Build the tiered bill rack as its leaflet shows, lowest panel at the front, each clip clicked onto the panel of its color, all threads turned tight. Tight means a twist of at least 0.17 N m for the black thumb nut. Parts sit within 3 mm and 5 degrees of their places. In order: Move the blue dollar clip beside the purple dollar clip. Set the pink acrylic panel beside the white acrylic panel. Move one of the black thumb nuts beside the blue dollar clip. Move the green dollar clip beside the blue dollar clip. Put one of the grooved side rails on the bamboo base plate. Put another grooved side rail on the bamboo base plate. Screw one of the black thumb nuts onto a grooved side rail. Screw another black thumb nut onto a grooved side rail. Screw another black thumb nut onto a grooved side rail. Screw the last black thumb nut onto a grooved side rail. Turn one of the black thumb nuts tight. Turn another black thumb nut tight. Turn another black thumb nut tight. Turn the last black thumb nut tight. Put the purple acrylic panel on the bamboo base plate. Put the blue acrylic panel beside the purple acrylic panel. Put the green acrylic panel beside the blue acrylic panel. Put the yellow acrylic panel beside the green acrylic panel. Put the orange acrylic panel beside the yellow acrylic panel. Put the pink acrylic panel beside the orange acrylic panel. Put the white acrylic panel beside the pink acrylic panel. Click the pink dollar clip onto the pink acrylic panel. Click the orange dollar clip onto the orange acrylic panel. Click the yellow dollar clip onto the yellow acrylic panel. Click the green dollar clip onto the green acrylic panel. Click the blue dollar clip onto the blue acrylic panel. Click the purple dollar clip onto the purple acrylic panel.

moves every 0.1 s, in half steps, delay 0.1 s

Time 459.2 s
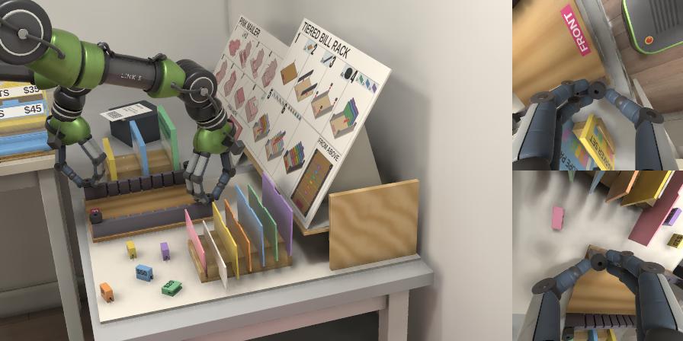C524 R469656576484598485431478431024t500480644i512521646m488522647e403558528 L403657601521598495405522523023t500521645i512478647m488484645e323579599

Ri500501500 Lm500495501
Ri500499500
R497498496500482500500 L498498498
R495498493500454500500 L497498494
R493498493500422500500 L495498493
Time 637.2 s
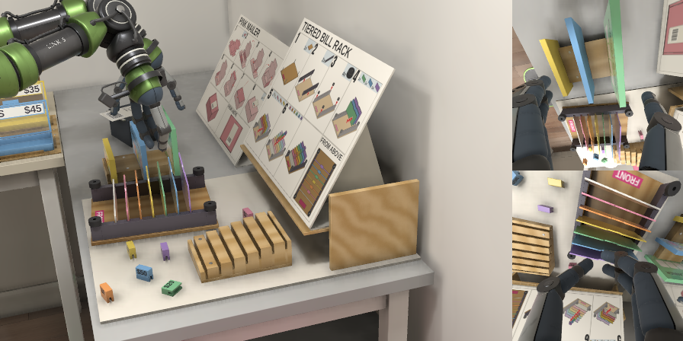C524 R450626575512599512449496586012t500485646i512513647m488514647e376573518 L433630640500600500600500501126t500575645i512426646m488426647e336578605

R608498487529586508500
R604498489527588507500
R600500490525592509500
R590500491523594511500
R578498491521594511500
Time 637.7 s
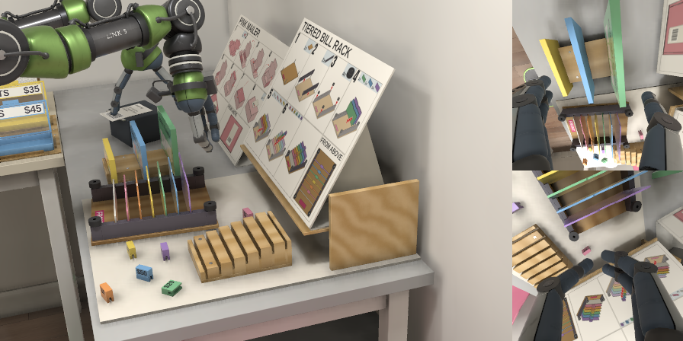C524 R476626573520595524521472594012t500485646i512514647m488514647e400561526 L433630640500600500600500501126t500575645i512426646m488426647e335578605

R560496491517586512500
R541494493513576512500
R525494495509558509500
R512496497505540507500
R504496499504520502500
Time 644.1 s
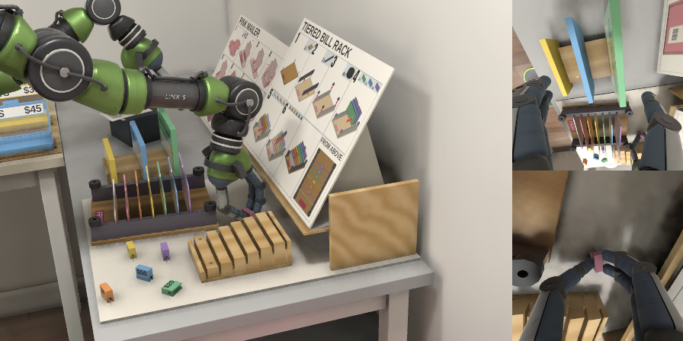C524 R488664571526595520574467558010t500486647i512514647m488513647e416574530 L433630640500600500600500501126t500575645i512426646m488426647e340604607

Rt500530481i500476488m500476488
R496494498
R496490498t500527484
R496484498
R498478498
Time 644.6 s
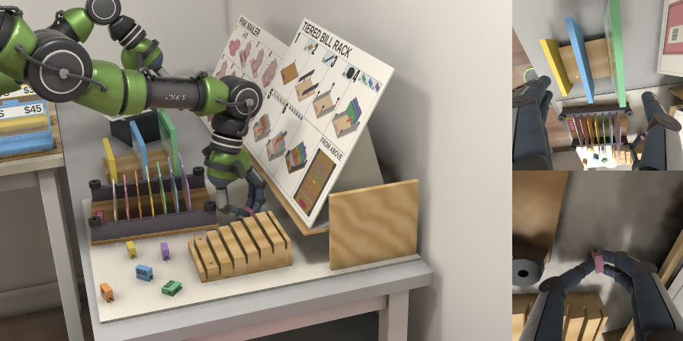C524 R488663571526595520574467558006t500490644i512513646m488512646e416575529 L433630640500600500600500501126t500575645i512426646m488426647e340604607

R498472500
R498472498
R496476498
R496484498
hold
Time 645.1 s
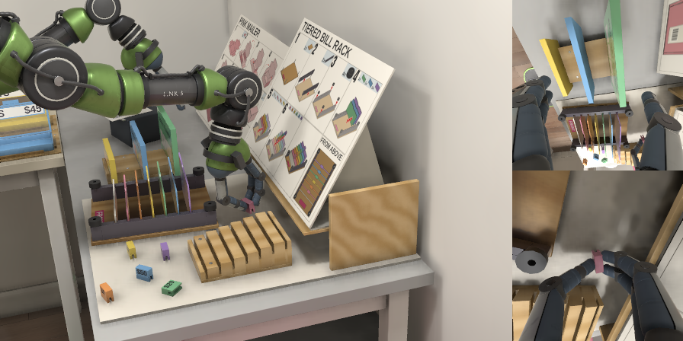C524 R487658571526595520574467558006t500490644i512513646m488512646e413578528 L433630640500600500600500501126t500575645i512426646m488426647e340604607

hold
hold
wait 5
R498490498500498500500
R496478498500494500500
R494460499500482496500
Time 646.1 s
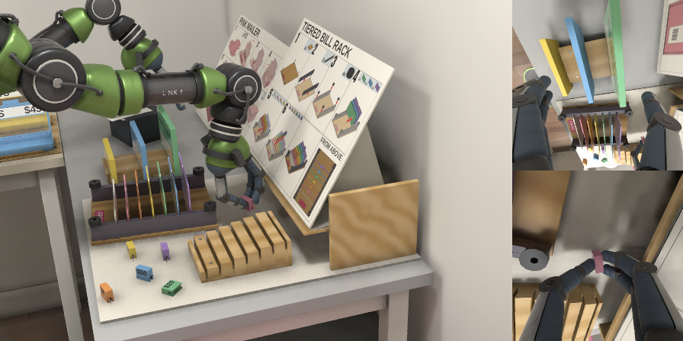C524 R488657571526595520574467559006t500490644i512513646m488512646e413578528 L433630640500600500600500501126t500575645i512426646m488426647e340604607

R488442499499466490500
R480426500500448482500
R472416501501432476500
R460418501497420475500
R447424504493414477500
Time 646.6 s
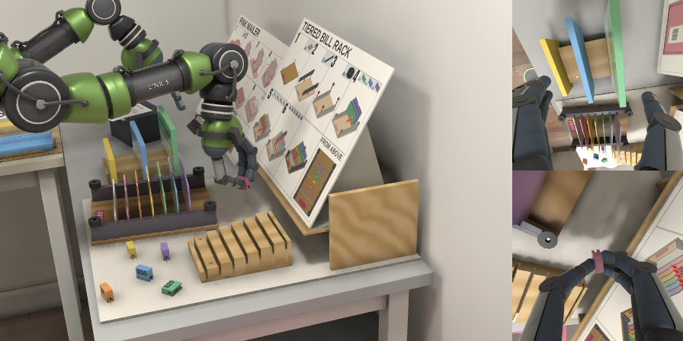C524 R484643572528591530546460579006t500490644i512513646m488512646e402588523 L433630640500600500600500501126t500575645i512426646m488426647e340604607

R435440506486412484500
R424456509483412492500
R414472512478414501500
R404484512475414505500
R397492516477412507500
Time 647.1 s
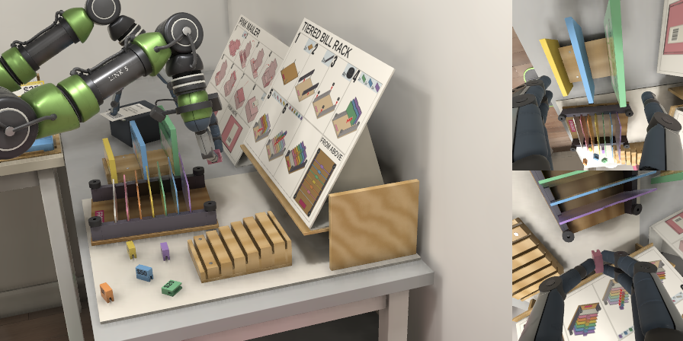C524 R471632573516593534490467594006t500490644i512513646m488512646e392594521 L433630640500600500600500501126t500575645i512426646m488426647e340604607

R393496515479412506500t500526485i500476488m500476488
R395498515483412504500
R398498514486412500500
R404500512488412499500
R412502511490412497500
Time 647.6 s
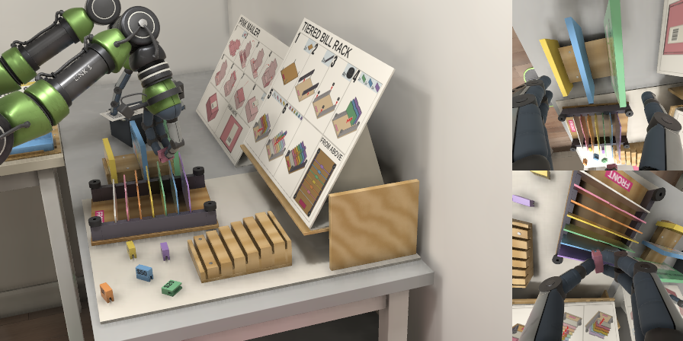C524 R446631577492598520429480567006t500489644i512512646m488512646e378600519 L433630640500600500600500501126t500575645i512426646m488426647e340604607

R424502509493412495500
R433500508495414495500
R447502508495416495500
R457506505494422497500
R471520503494434497500
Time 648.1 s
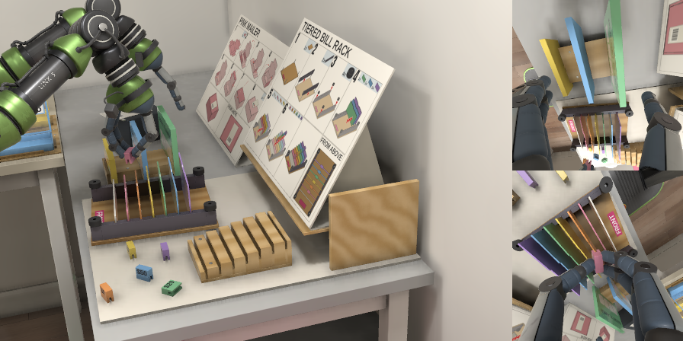C524 R431632579486599507402486510006t500489644i512512646m488512646e370603513 L433630640500600500600500501126t500575645i512426646m488426647e341604607

R482536502496448498500
R490554501498466498500
R494560499
R496554498500494500500
R496540498
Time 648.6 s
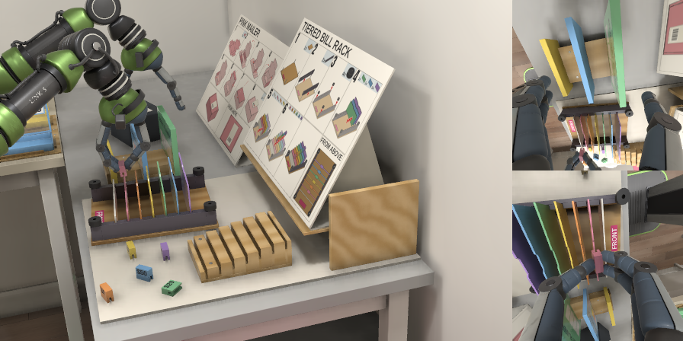C524 R428640580487599500403487480006t500489644i512512646m488512646e367604510 L433630640500600500600500501126t500575645i512426646m488426647e341604607

R498526498
R498514500
hold
hold
hold
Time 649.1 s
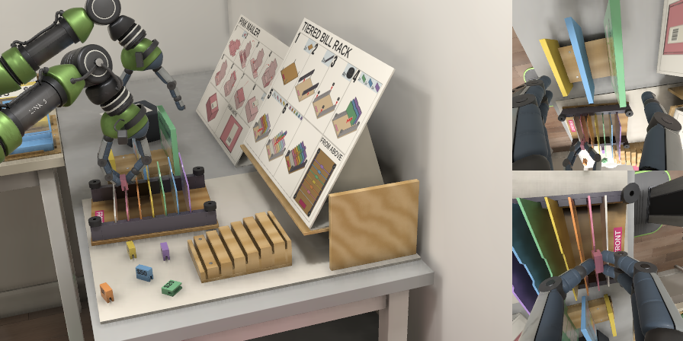C524 R427646580486599500403487480006t500489644i512512646m488512646e366605509 L433630640500600500600500501126t500575645i512426646m488426647e341604607

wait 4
Rt500525486
hold
R498502498
R498506498
R498512498
R498514500
R498514500
R498512500
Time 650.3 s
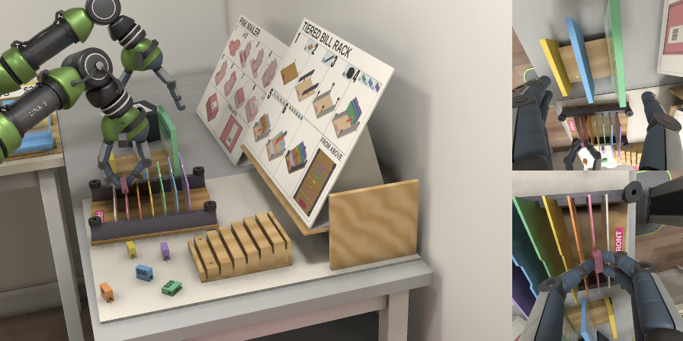C524 R427648580486599500403487480006t500489644i512512646m488512646e366605509 L433630640500600500600500501126t500575645i512426646m488426647e341604607

R498508498
hold
hold
hold
R500500498
R498502498
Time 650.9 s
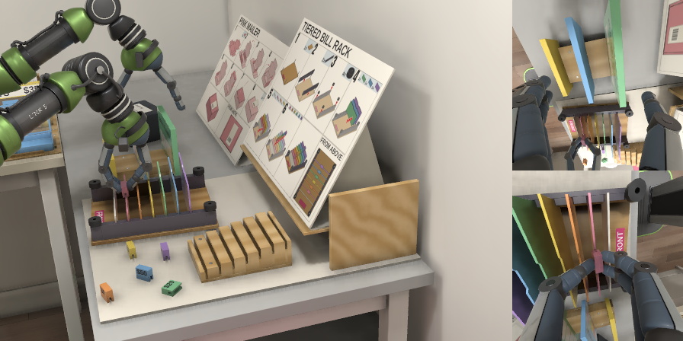C524 R427650580486599500403487480006t500489644i512512646m488512646e366605508 L433630640500600500600500501126t500575645i512426646m488426647e341604607

hold
R498502500
hold
hold
hold
Rt500519490i500481491m500481491
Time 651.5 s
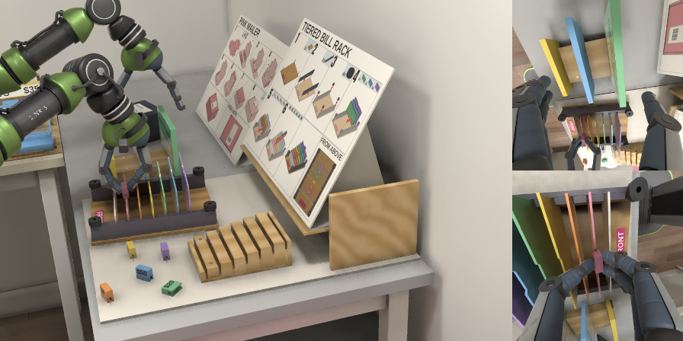C524 R427651580486599500403487480006t500489644i512512646m488512646e366605508 L433630640500600500600500501126t500575645i512426646m488426647e341604607

Rt500507498i500493498m500493498
Rt500499500i500501500m500501500
Rt500498500i500502500m500502500
Rt500498499i500504500m500504500
Rt500497499i500504500m500504500
hold
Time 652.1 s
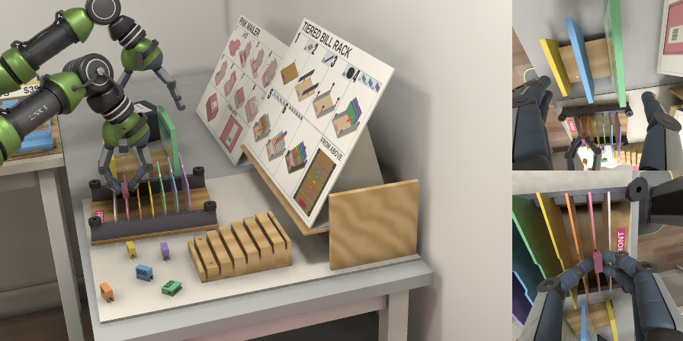C524 R427651580486599500403487480012t500486645i512515646m488515646e366605508 L433630640500600500600500501126t500575645i512426646m488426647e341604607

Rt500497500
R498498498t500497501
R498496498t500497501m500501500
R498492498500500498500i500501500
R496486498500500496500
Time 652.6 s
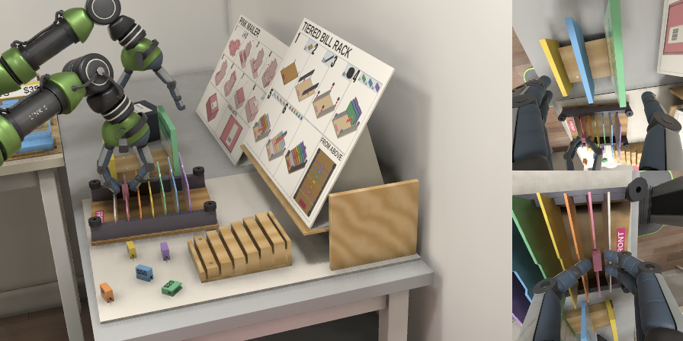C524 R427650580486599500403487480019t500482645i512518646m488518646e366605508 L433630640500600500600500501126t500575645i512426646m488426647e341604607

R494480497501500492500
R489482495503500478500
R483488494506500465500
R475500491508500455500
R473506493508502451500
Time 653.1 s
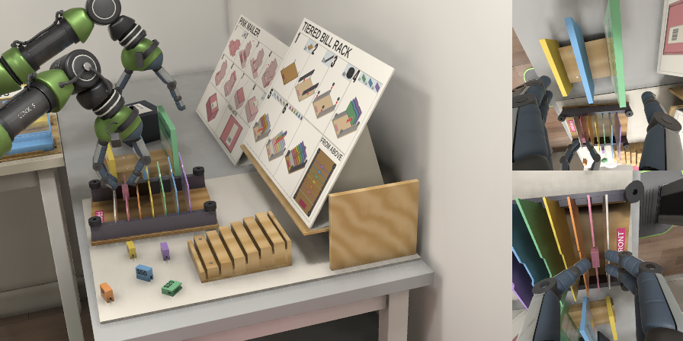C524 R426647579501600502402502480020t500481645i512518646m488518646e359606502 L433630640500600500600500501126t500575645i512426646m488426647e341604607

R475512493506502452500
R478514495505500458500
R486518496503500474500
R492520499
R494522499502500496500
